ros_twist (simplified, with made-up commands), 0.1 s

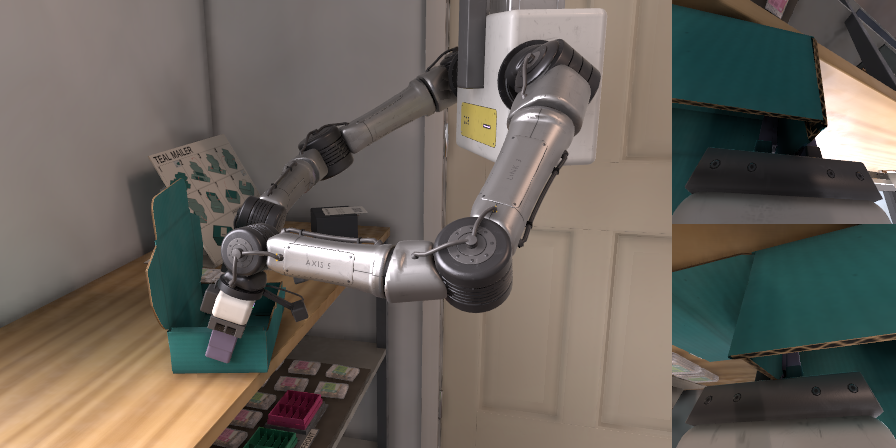R 578 83 27, 31 -4 -95, 14 99 0, 3. L 599 303 40, 34 -5 -94, 14 99 0, 16. Base. Camera 518 1241 483, -11 -96 -26, -99 12 -2

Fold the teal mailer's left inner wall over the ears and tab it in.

right_twist: {linear: {x: 0.000, y: 0.000, z: 0.000}, angular: {x: 0.00, y: 0.00, z: 0.00}}
right_gripper: {position: 0.000}
left_twist: {linear: {x: 0.000, y: 0.000, z: 0.000}, angular: {x: 0.00, y: 0.00, z: 0.00}}
left_gripper: {position: 0.000}
cmd_vel: {linear: {x: 0.000, y: 0.000}, angular: {z: 0.00}}
